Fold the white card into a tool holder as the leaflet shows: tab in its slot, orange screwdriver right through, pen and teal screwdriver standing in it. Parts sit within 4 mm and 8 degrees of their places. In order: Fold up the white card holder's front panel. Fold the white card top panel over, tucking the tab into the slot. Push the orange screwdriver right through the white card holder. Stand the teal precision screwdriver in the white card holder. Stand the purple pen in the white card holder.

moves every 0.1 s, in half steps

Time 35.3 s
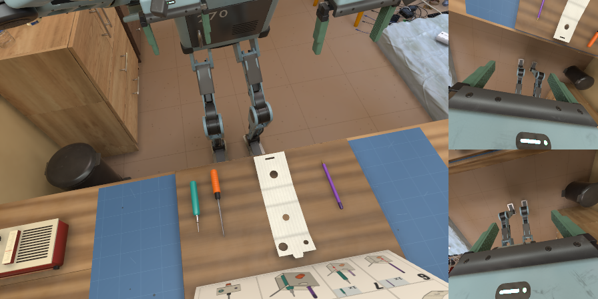C558 R467599382500600500402500478110e391559372 L551593366500600500402500479110e607553418

hold
B505500499
B517498496
B533497492
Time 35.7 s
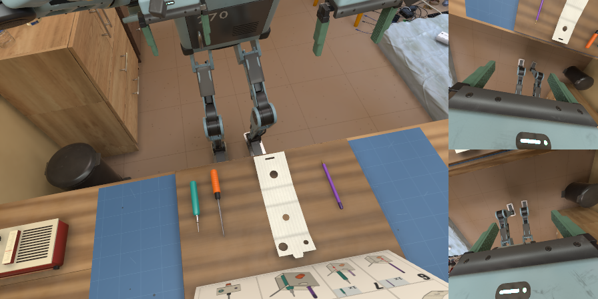C558 R467599381500600499402500478110e390559370 L551592364500600499402500479110e607553414

B545496488
B552495487
B551495488
B543496490
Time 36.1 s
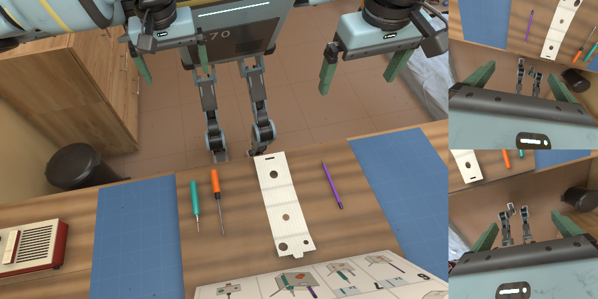C558 R466600356500600500402500482110e389559353 L550593336500600500401500483110e607553389

B528497492
B512498496
hold
hold
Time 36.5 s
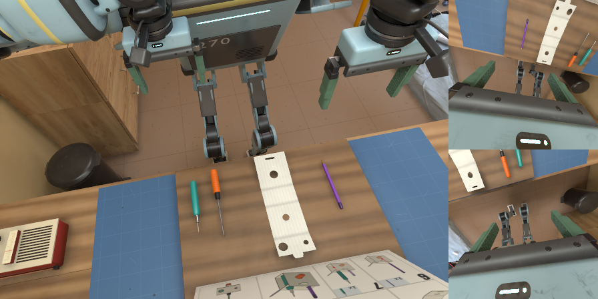C558 R465599352500600500401500483110e388559346 L548593331500600500401500484110e607553379

hold
hold
hold
hold
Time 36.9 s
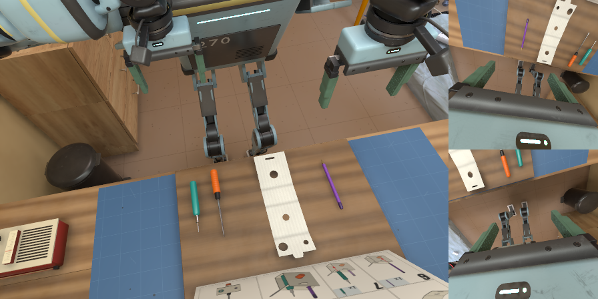C558 R465600352500600500401500483110e388559347 L548593331500600500401500484110e607553380

hold
R507508498504506498500 L488522509
R515518494509514494500 L474548518
R520528490513522492500 L463568527
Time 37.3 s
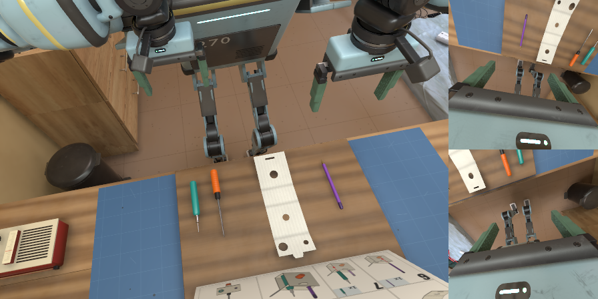C558 R467602351503600504400503491110e389560346 L545600334500600499401500484110e607554379

R526532489514526491500 L455578534e496518485
R530536487516528489500 L451584539e491518481
R531536485517530487500 L451586539500498500500e488520476
R529534484517530487500 L449584535493498500500e483516475
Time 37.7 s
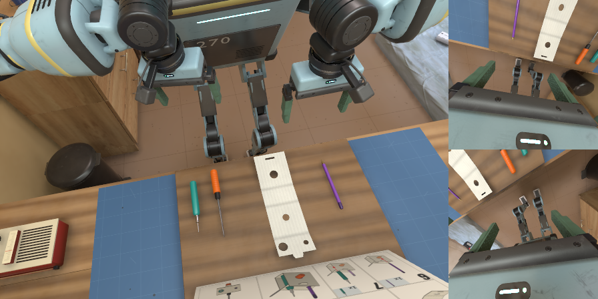C558 R473610348513598515402511513110e389566343 L535618342501600499401501483110e605559374

R528534486517530487500 L451582533484500498500
R530534487516530489500 L451576533474500495500
R530532487516528489500 L451570529466500495500
R528530486517528487500 L453566527464500495500
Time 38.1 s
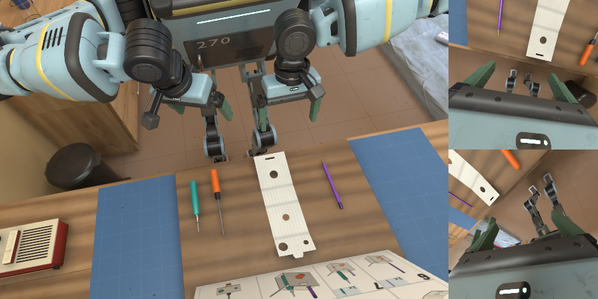C558 R479616345524595521407516534110e388573342 L525633348504598481401500483110e598561368

R528528486517530487500e494524498 L457562525465500494493
R528528486516530489500e494522498 L465558521468500493500
R529528484517530487500e497524498 L471554516471500496475
R533532482517530487500 L480546510480500497500
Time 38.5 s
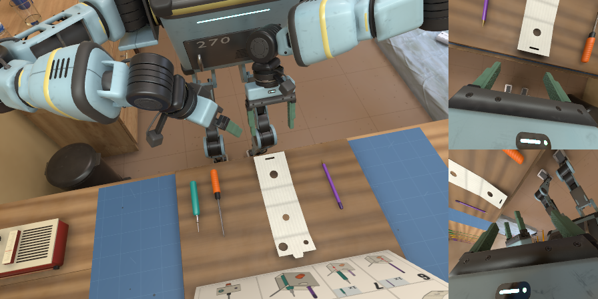C558 R485623342538589526419518556110e387578341 L517646353508590457401500483089e581564358

R534536481516528489500 L490536503487500498477
R538536479518528489500 L497528500493500500500
R538534479518530489500 L500520500494500501500
R535530479516530489500 L501510498
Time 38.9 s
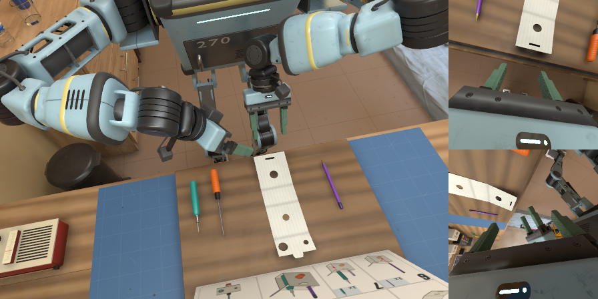C558 R494631337553580527437515576110e389585339 L516653353508587451401500484066e575569354

R533528479516530489500
R533528479517530487500
R534528478517530487500
R534526478516530489500e508518496
